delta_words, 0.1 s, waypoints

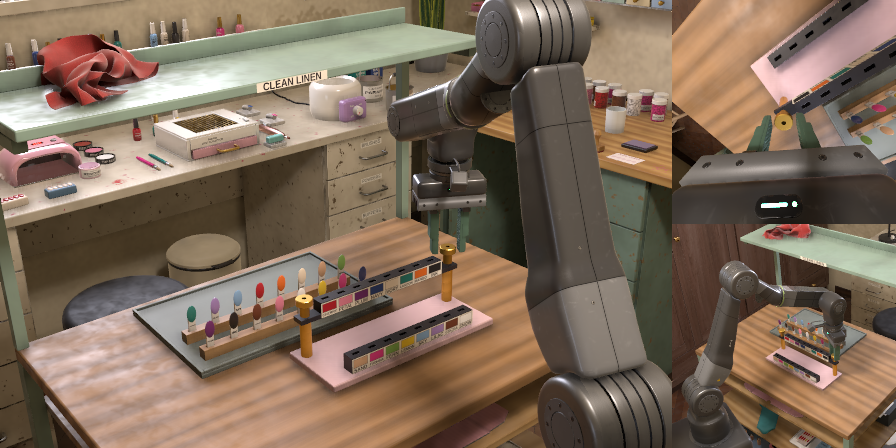R 167 589 1282, 0 100 1, -99 0 -12, 34. Base. Camera 706, -1 39 92, 100 3 0

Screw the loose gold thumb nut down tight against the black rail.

R near 1 tipaway 0 close 18 B500501500
